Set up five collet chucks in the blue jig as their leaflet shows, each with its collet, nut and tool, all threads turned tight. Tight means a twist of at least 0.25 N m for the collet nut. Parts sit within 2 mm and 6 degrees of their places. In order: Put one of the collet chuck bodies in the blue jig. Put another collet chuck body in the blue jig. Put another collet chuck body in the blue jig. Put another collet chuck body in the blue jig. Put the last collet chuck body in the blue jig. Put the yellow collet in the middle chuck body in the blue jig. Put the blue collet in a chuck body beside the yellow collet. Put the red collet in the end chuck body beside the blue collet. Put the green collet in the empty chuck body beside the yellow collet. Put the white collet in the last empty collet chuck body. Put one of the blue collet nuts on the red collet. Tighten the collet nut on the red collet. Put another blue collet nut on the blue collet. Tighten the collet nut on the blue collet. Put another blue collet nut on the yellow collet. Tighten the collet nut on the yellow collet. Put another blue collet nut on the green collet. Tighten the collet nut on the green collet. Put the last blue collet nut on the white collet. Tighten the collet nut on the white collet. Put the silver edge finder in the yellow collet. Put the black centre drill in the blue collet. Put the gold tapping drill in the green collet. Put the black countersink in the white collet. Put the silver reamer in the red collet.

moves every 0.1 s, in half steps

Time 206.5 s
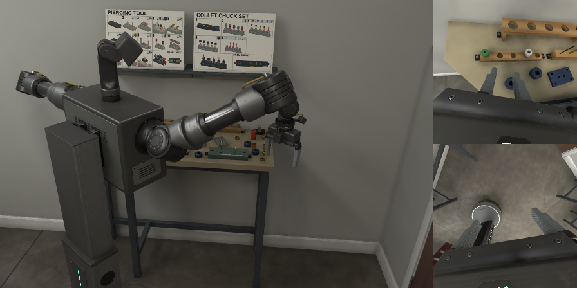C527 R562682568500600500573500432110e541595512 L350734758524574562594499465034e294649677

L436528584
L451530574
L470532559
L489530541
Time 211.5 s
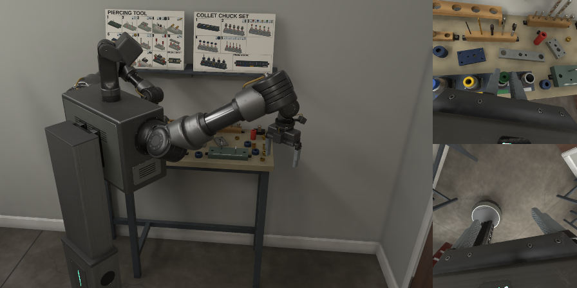C527 R562682568500600500573500432110e541595512 L435724720523574563594501466022e385635711

hold
hold
hold
L499512498
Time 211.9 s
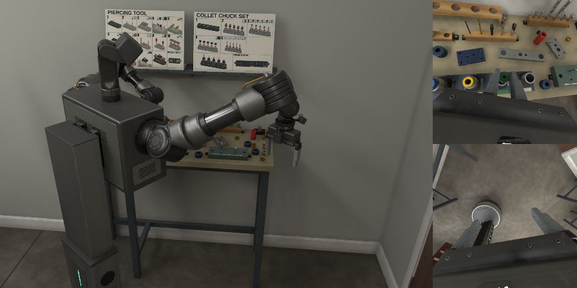C527 R562682568500600500573500432110e541595512 L435724720523574563594501466022e385635711

L498524497
L498528497
L501524497499502498500
L499520498
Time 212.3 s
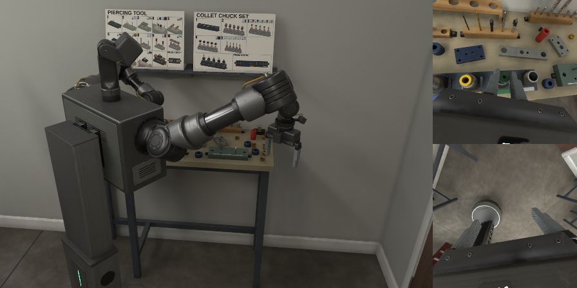C527 R562682568500600500573500432110e541595512 L435729720523574563594500465022e386639711

L499516498500500500512
L500510500
hold
hold
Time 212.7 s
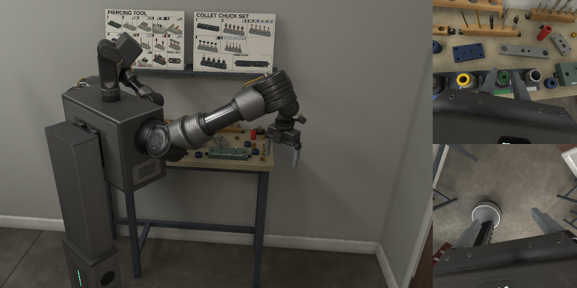C527 R562682568500600500573500432110e541595512 L435731720523574563594500465034e386641711

hold
hold
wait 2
L493484504
L485470510
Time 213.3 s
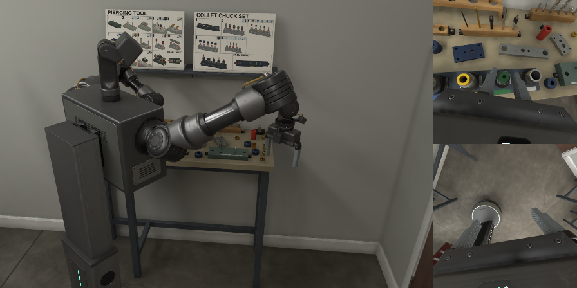C527 R562682568500600500573500432110e541595512 L434731720523574563594500465034e385640711

L467470527
L445484544
L423500561497500499500
L409512573e315540494
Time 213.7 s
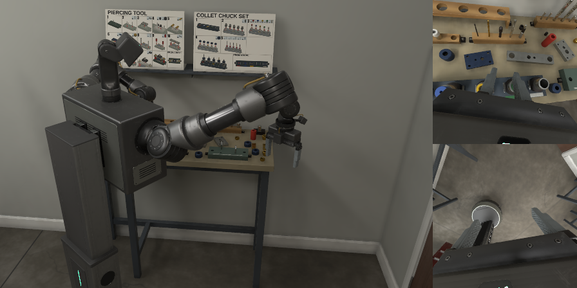C527 R562682568500600500573500432110e541595512 L428727726523574563594500465034e367639713

L404520579e316546476
L402524580e336538468
L404522579e358528458
L405522578e382520456
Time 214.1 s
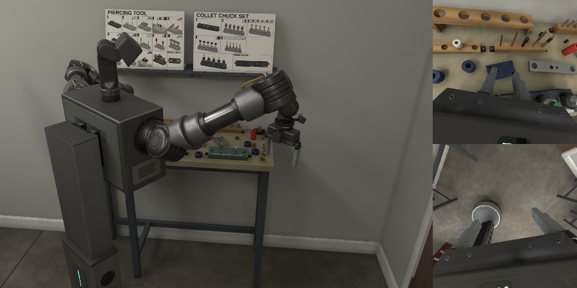C527 R561682568500600500573500432110e541595512 L407731743523575562594500466034e335646707

L405524578
L404524579
L404524576
L412524573
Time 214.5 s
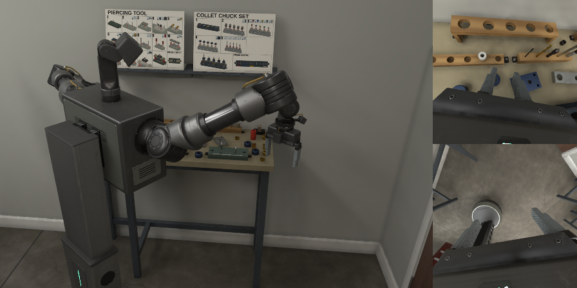C527 R562682568500600500573500432110e541595512 L388736757523575562594500465034e319649699

L431526566
L453528556
L477528542
L496526529
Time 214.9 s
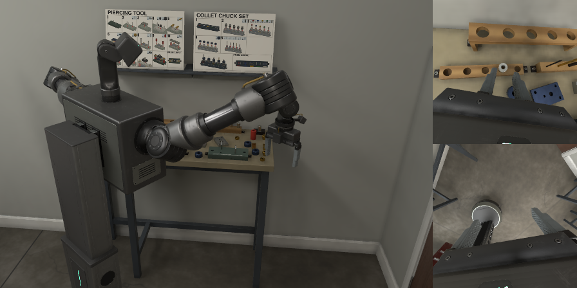C527 R562682568500600500573500432110e541595512 L377741769523575562594499465034e317651698

L504518517
L502508506
hold
hold
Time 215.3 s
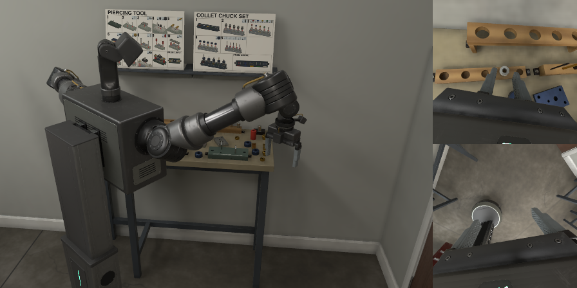C527 R562682568500600500573500432110e541595512 L378744771523575562594500465034e319652700

hold
L505512511503500501500
L510522522
L512528525
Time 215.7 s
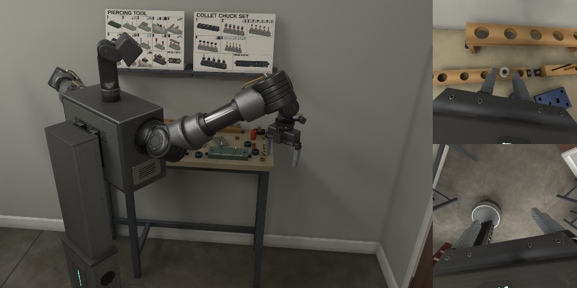C527 R561682568500600500573500432110e541595512 L378745773523574563594500465034e322653701

L509522521
L502514511
L502504503
hold
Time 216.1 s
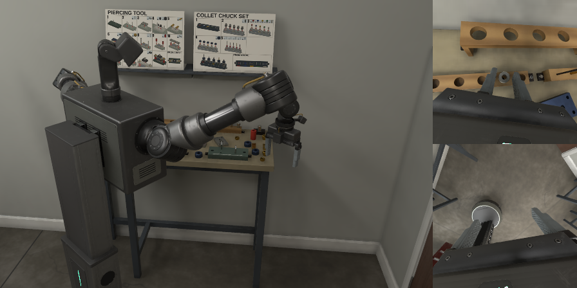C527 R562682568500600500573500432110e541595512 L380749775523574563594500465034e325655703

L500498500502500499466
hold
L500500500500500500500
L500500500
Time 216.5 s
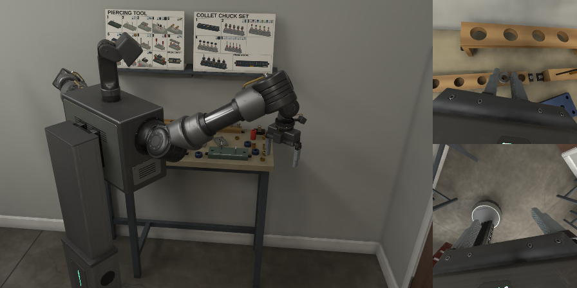C527 R562682568500600500573500432110e541595512 L380749775523574563594500465022e325655702

hold
hold
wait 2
L499478498
L502460496
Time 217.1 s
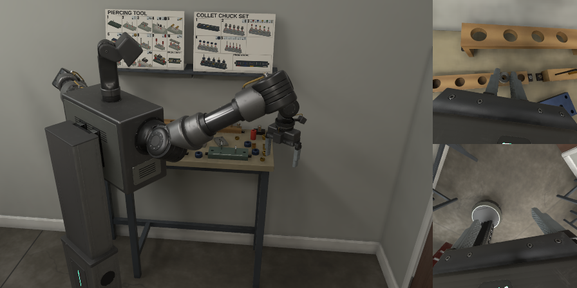C527 R562682568500600500573500432110e541595512 L380746775523574563594500465022e325654702

L517446486
L536450471
L558458454
L578470441
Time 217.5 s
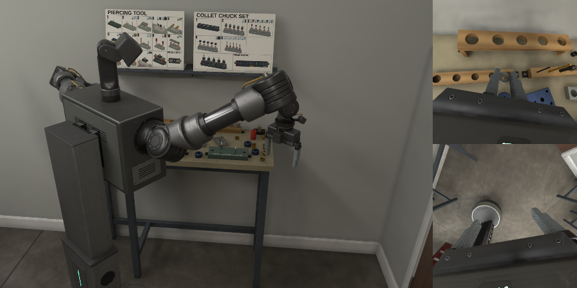C527 R561682568500600500573500432110e541595512 L387738769523574563594500465022e322651701

L593474431
L595476427
L596476424e567488528
L596474424e582484529
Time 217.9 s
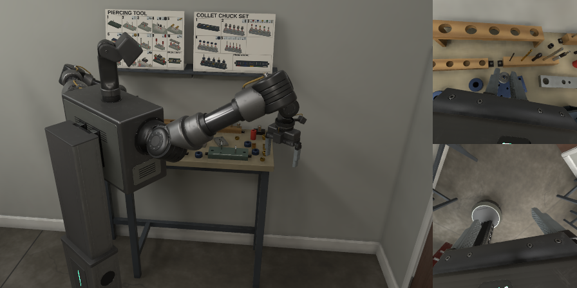C527 R562682568500600500573500432110e541595512 L406733755524574563594500465022e331650706

L597474426e596482532
L597474426
L597476423
L597474423
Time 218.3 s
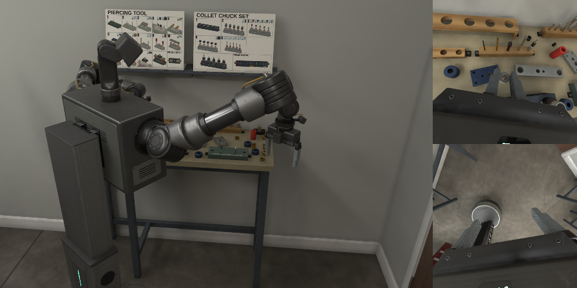C527 R562682568500600500573500432110e541595512 L425728740524574563594500465022e351647712

L599474424
L597474426e660464499
L594476425e671438482
L588476429e664430468
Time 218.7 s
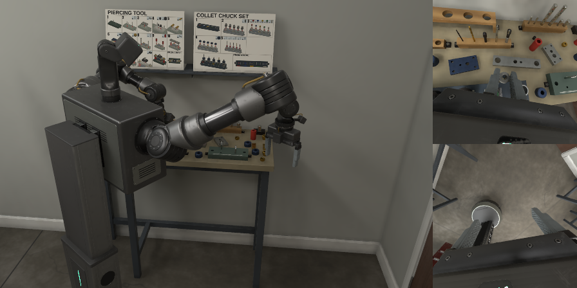C527 R562682568500600500573500432110e541595512 L444723726524574563594500465022e380640712

L572480442e631442463
L555490456e601462464
L531506474e561484476
L516518487
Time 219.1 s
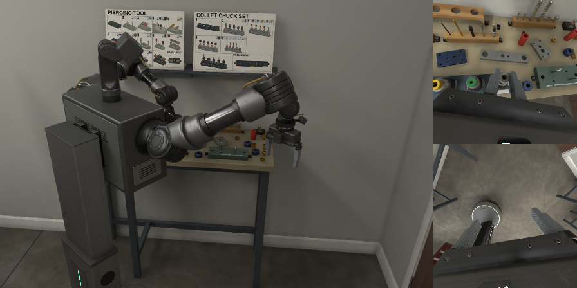C527 R562682568500600500573500432110e541595512 L454722718523574563594500465022e401632706

L505518497
hold
L500502500
hold
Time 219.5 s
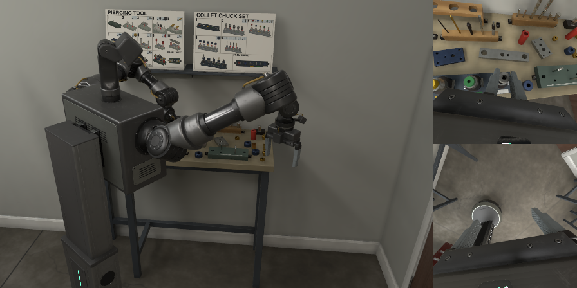C527 R562682568500600500573500432110e541595512 L454724718523574563594500465022e403633705

hold
L500512500
L498524501
L498530501
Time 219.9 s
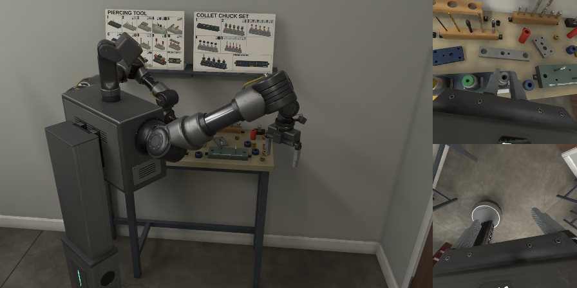C527 R562682568500600500573500432110e541595512 L454727718523574563594500465022e403635706

L500526500
L499524498
L499518498500500500512
L500510500
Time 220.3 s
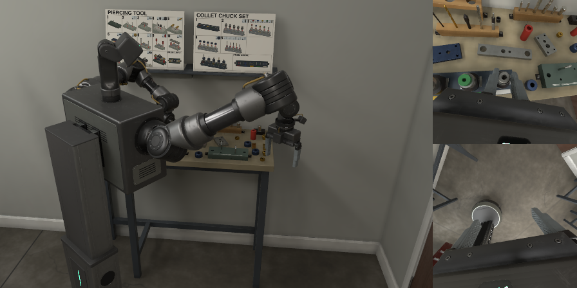C527 R562682568500600500573500432110e541595512 L454731718523574563594500465033e404639706

hold
hold
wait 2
L496484501498500501500
L488468503497498499521
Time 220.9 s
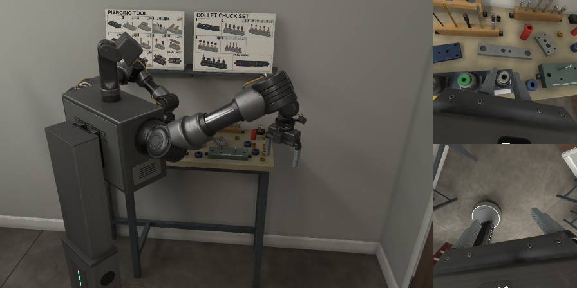C527 R562682568500600500573500432110e541595512 L454731718523574563594500465034e403639706

L471466510492492498500
L449476517485486496500
L421490529479478494500
L400500538474472493500e376486527
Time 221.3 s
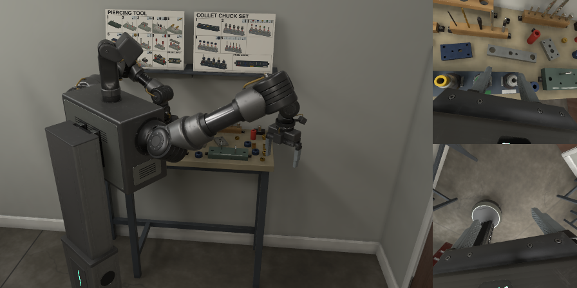C527 R562682568500600500573500432110e541595512 L445725721520579558596495474055e391634709

L388510541471468493500
L384512542471466493500
L384516542471466493500
L384518542471466493500
